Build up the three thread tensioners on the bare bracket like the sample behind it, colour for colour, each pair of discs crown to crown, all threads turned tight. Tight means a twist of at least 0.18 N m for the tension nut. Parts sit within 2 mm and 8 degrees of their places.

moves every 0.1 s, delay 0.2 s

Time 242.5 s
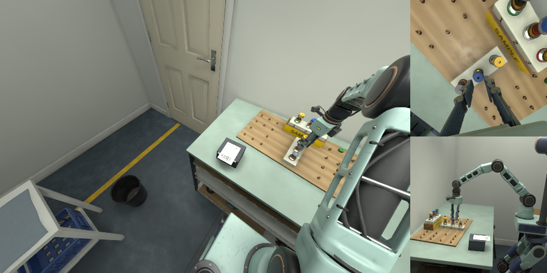C551 R625639351500600500590500543031e576526293

R502501515
R493500521
R489500516
R490500502
R498500486
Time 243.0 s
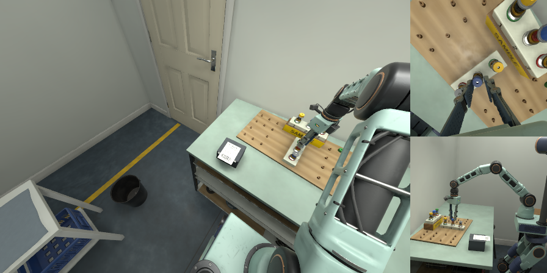C551 R625639356499600499590501544031e577530296

R507499478
R511500484
R510500499
R502500515
R493500522
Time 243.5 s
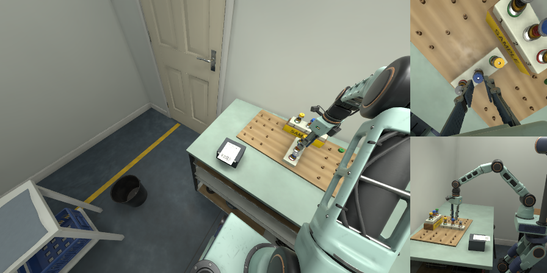C551 R626639351500600500590500544030e576527294

R489500517
R489500503
R497500486
R507500478
R511500483
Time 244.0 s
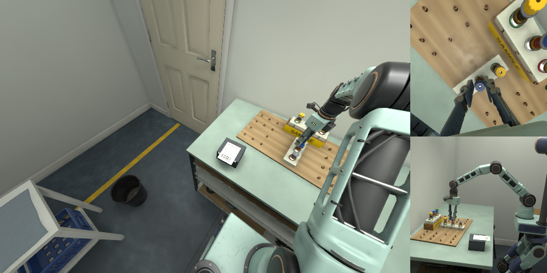C551 R623639356500600499590500544030e575529296

R511500497
R503501514
R493501522
R489500517
R489500504
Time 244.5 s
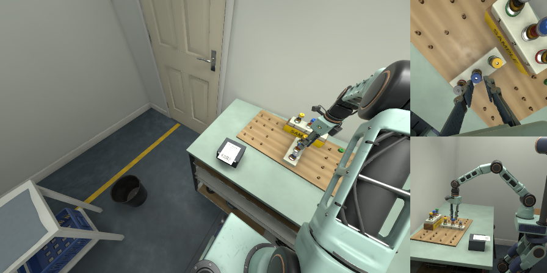C551 R626639353499600499590502544031e577529296

R497500487
R507499478
R513500480
R513502488
R505500508
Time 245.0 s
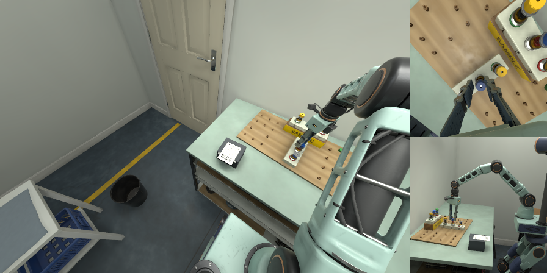C552 R624639354500600502589499545032e575527293

R499500512
R496500510
R496500505
R497500501
hold
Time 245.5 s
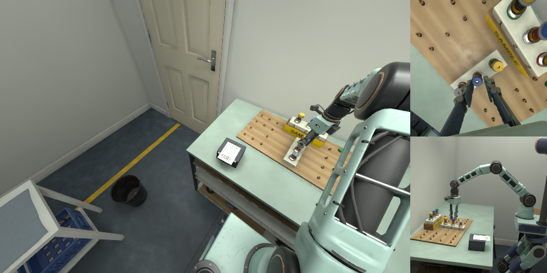C551 R626639354499600499590501544030e577529296

hold
hold
R500499500500500500482
hold
hold
hold
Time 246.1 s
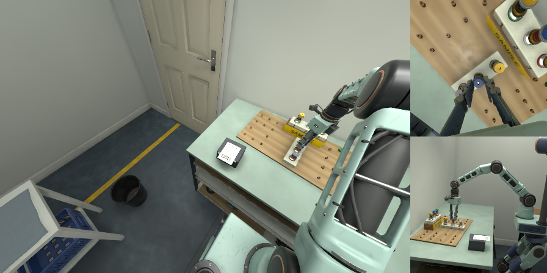C551 R625639354500600500590501544027e576528295

R500500500500505500500
R500500501500513500500
R500500501500520500500
R501500500500523500500
R501500500500518500500
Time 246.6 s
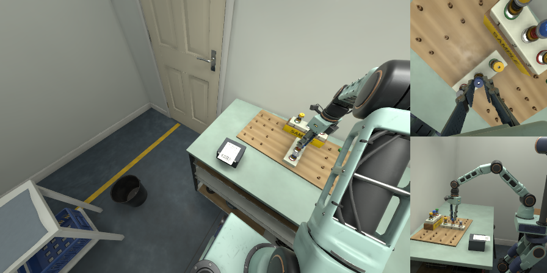C551 R625639354500600500593501536025e575529296

hold
hold
hold
R500500500500500499510
R500500500500500499508
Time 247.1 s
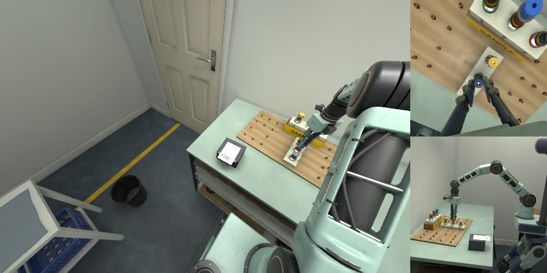C551 R625639354499600500599501513025e574529297

hold
hold
R500500500500490500500
R500500500500473501500
R500500500500461501500
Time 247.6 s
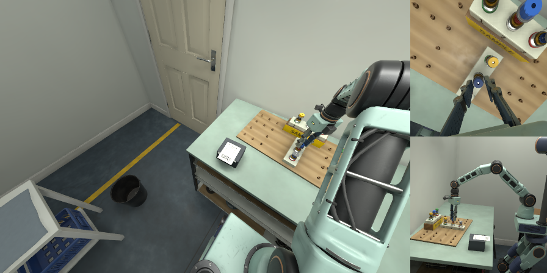C551 R625639354500600500599500515033e573529297

R500500500500457500500
R500500500501456500500
R500500500501456500500
R500500499500466500500
R500500500500484500500
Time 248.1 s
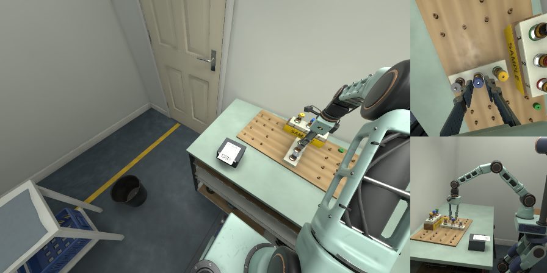C551 R625639354500600500563500578033e578528294

R500500500
R500500500500500500500
R500500500500500500479
hold
hold
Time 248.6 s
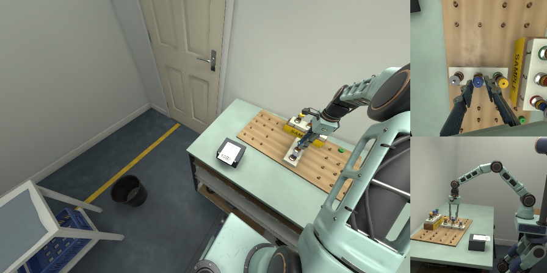C551 R625639354500600500543500590032e580528292

hold
R500500501500502500500
R500500501500509500500e501500500
R500500501500517500500
R501500501500522500500
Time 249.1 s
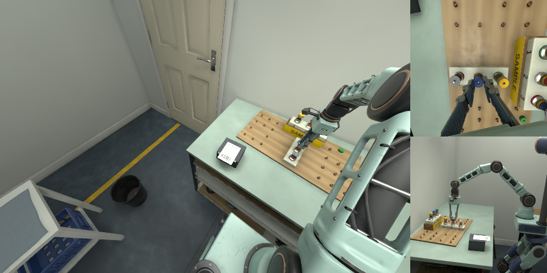C551 R625639354500600499546501589025e580528293

R500500501500522500500
R500500501500514500500
hold
hold
R501500500500501500510
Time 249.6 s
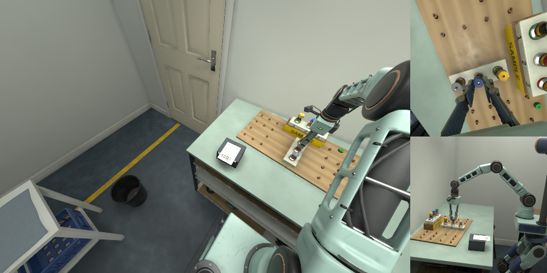C551 R625639354499600499570501572025e579528294

hold
hold
hold
hold
hold
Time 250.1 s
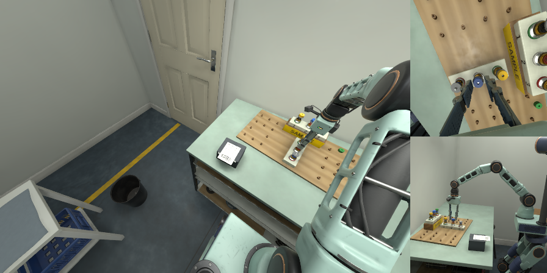C551 R625639354500600499570501571035e579528294

R503492500500499499500
R508485501500496499500
R521486501499491497500
R534493501498487495500
R539497501498485495500
R540498501499484495500
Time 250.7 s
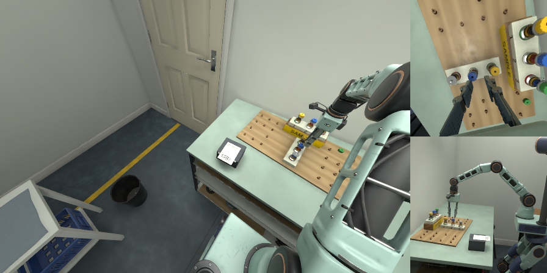C551 R632634355503600498563499578035e579528293

R539500501499484494500
R540502501498485494500
R540502502498485494500
R540503502499484494500
R539505502499484494500
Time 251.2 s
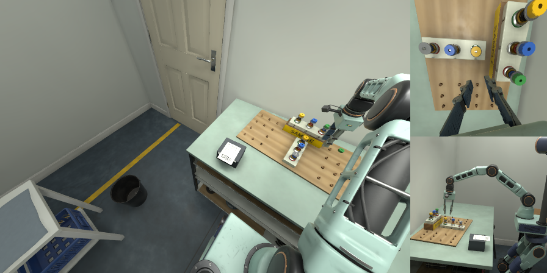C551 R654634355514599497537497593035e588537295

R540506502499484494500
R540509502498484494500
R540511501498484494500
R540518501499485494500
R537523501499486494500
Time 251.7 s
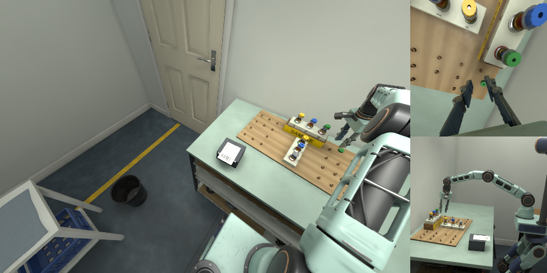C551 R676637357524597500507499600035e598549296

R525524502500490496500
R513522502500495498500
R505514501500498498500
R502507500
R500501500
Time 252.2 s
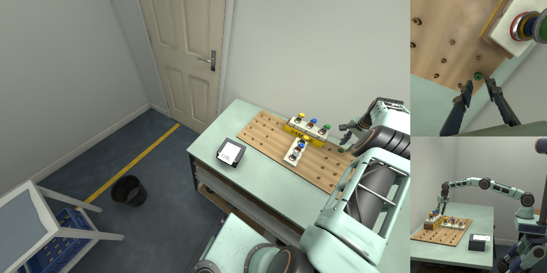C551 R690649357530595503488501599035e606565296

hold
hold
R500500500
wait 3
R500507500
R500513500
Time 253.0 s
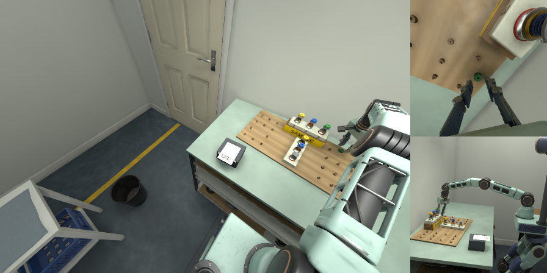C551 R690650357531595503488500599035e606566296

R500514500
R500510500
R500506500
R500503500
R500501500
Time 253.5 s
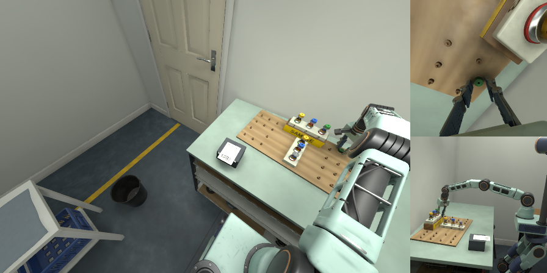C551 R690655357531595503488501599035e607568297

hold
R500500500500500499482
hold
R500500500
hold
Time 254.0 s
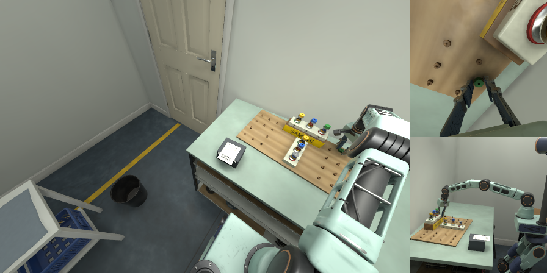C551 R690656357532595503488501599027e606568297

hold
hold
R496491499
R489482498
R476476496
R464477494
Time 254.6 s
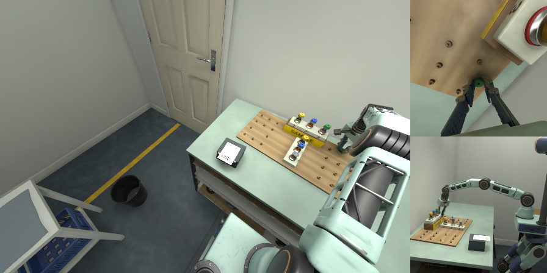C551 R689654357532595503488500599025e605566297

R457478492
R455482491
R454485491
R453486491499500502500
R454488491
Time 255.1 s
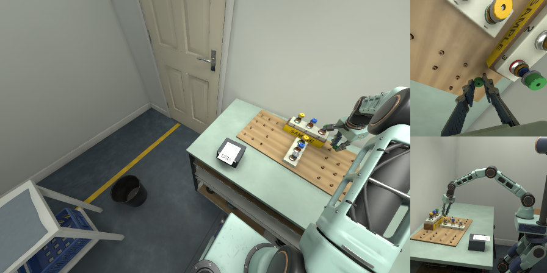C551 R668642353532595504488500599025e592540294

R454489491e474473489
R453490491e474475489
R453491491
R452493491
R452494491
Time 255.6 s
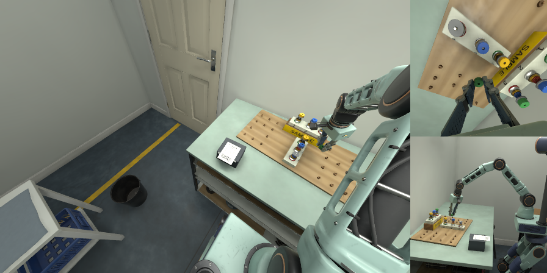C551 R642636348531595504488500599025e577523289

R453496491
R456498492
R465503493
R477507495
R489507498
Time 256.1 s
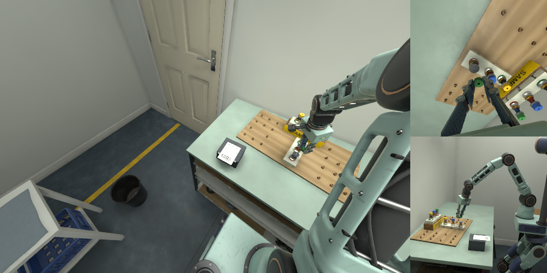C551 R617634343531595504488500599025e561512283

R496504500
hold
hold
hold
hold
hold
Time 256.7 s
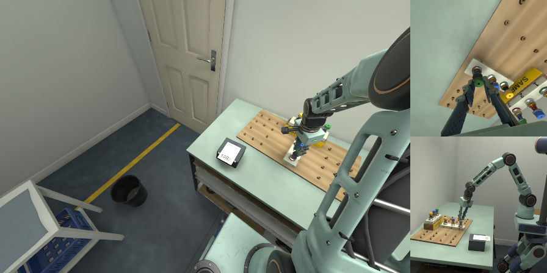C551 R612636342531595504488500599025e558512283

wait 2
R500501500
R500503500500501499500
R500504500
R500505500
R500506499
R500507499
R500500500
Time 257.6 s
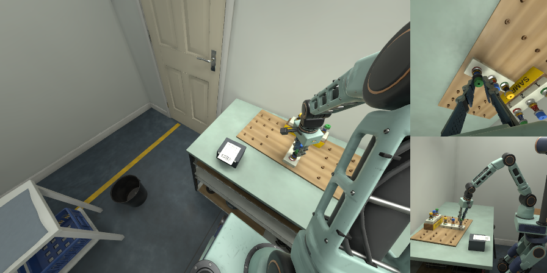C551 R613637342532595503489500599025e558513284

hold
hold
hold
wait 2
R500498500
R500496500
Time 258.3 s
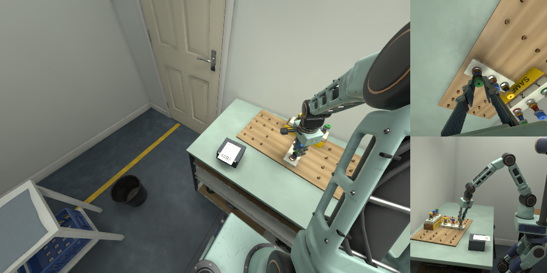C551 R612637342532595503489500599025e558513284

hold
hold
R500500500
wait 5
R500501500
R500503500
R500505500
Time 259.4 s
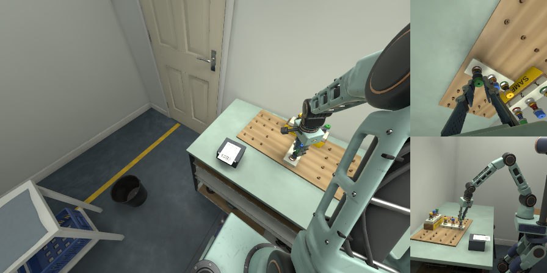C551 R612636342532595503489500599025e558512283

R500506500
R500506500
R500506500
R500500500
R500500501
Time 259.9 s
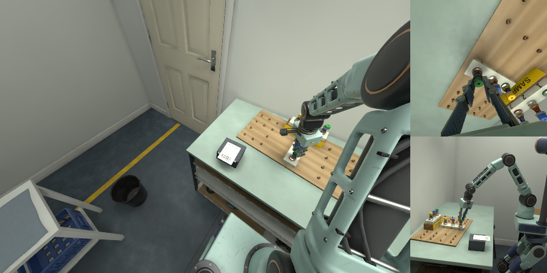C551 R612639341532595503489500599025e558513285

hold
hold
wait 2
R500500502500508500500
R500500502500515500500
R500500502500518500500
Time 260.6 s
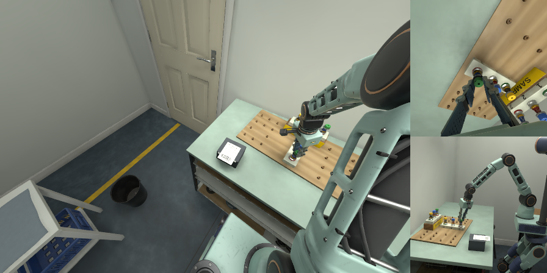C551 R612639341532595503489501599024e558513285

R500500502500517500510
R500500502500510500505
R499500501501504500500
R500500499
R500500499500500501500
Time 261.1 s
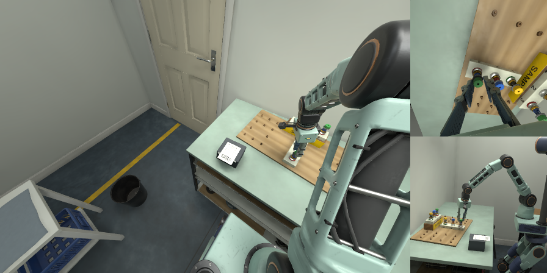C551 R612639342531595494516501599030e556516289

R502501500501500506500
R503501500502500511500
R504500499503500513500
R502500499503500514500
R502500499503500514500
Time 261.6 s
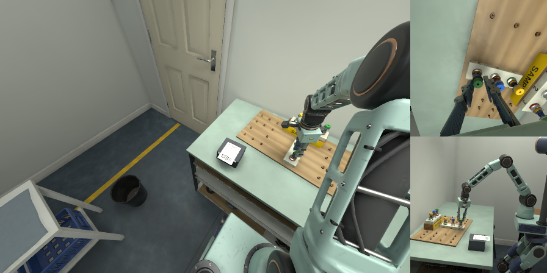C551 R613639342523597495517501599030e561516288

R503500499502500513500
R501500496502500508500
R500500494501500503500
R505500494
R511500496
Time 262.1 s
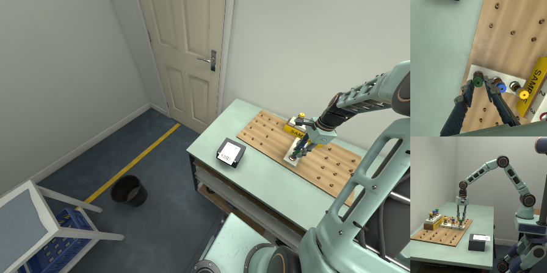C551 R614639341501600500517500599030e573517284

R511500502
R505500509
R490500511
R478500508
R480500502
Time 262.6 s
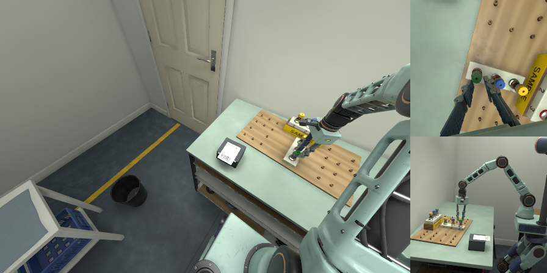C551 R617639342500600499517501599031e575519285

R492500494
R510500490
R522500494
R519500500
R507500508
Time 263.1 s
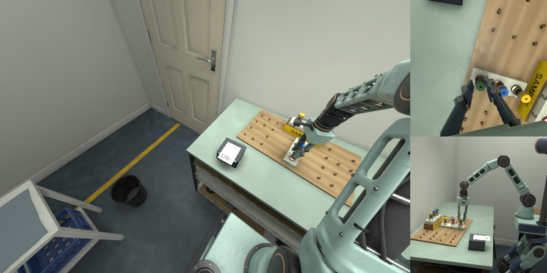C551 R612639341500600500516500599031e573517283

R490501511
R478501508
R480500502
R492500494
R510500490
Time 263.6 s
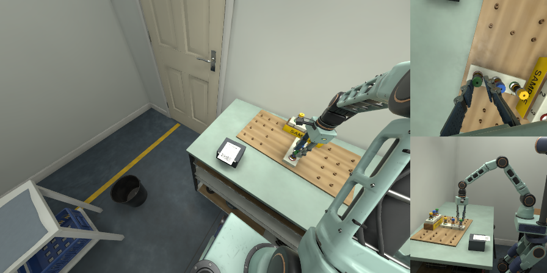C551 R613639343500600499517501599031e573518286

R522499494
R519500500
R507500508
R490500511
R478500508
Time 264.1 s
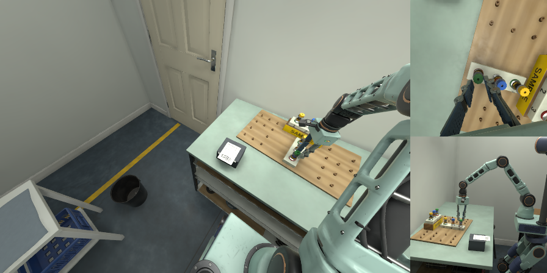C551 R617639341500600500517500599030e575518284

R480500502
R492500494
R509500490
R521500494
R519500501
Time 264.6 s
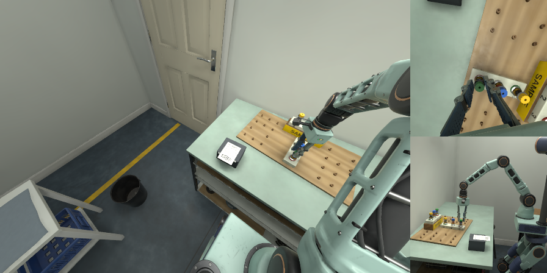C551 R611639341500600499517501599030e572517284

R508500508
R490500510
R478500508
R481500502
R492500494
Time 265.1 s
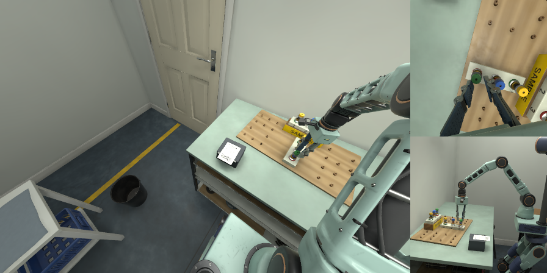C551 R616639342500600499517501599031e574519286

R509500490
R522500494
R519500500
R508500508
R490500511
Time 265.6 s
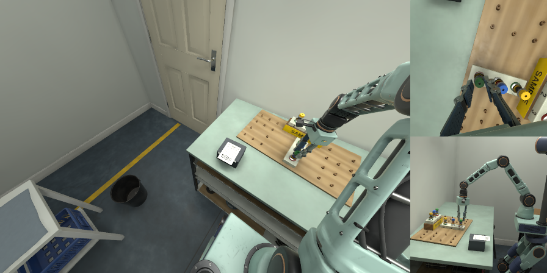C551 R615639340500600500517500599030e574517284

R478500508
R480500502
R492500494
R509500490
R522500494
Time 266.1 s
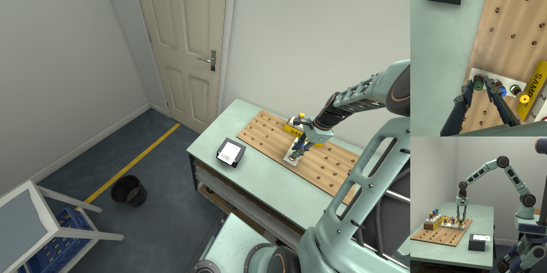C551 R611639342500600499517501599030e572517285

R520500500
R508500508
R489500511
R478500508
R481500502
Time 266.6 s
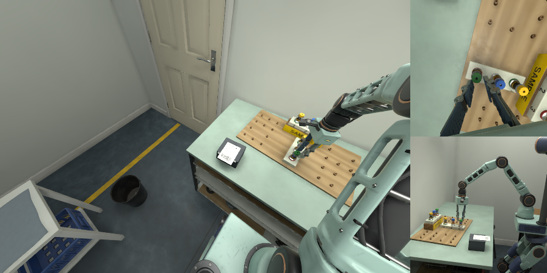C551 R617639342500600499517501599030e575519285

R492500494
R509500491
R522500494
R519500500
R508500508
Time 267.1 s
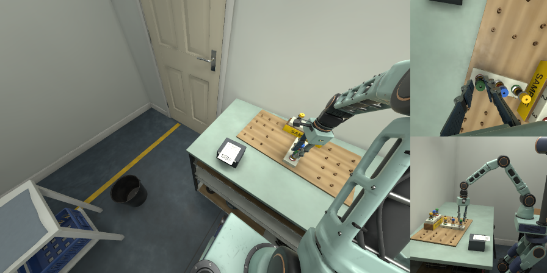C551 R613639341500600500517500599030e573517284

R490500511
R478500508
R480500502
R492500494
R510500490
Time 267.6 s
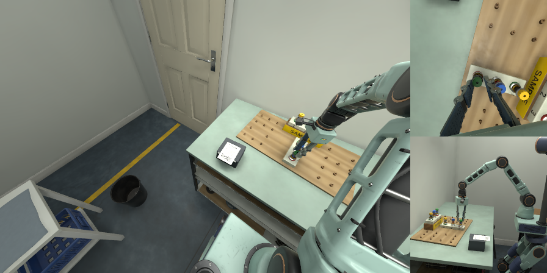C551 R613639343500600499517501599031e573518286

R522499492
R518500494
R508500496
hold
hold
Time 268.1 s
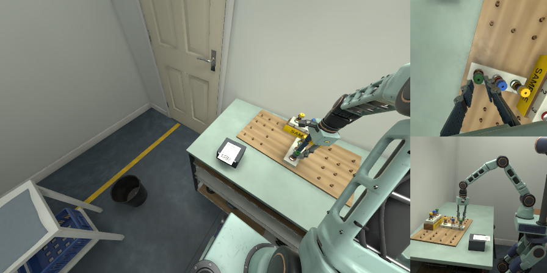C551 R616639340500600500517500599030e574518284

R502500504
R501500510
R489501511
R478500508
R480500502
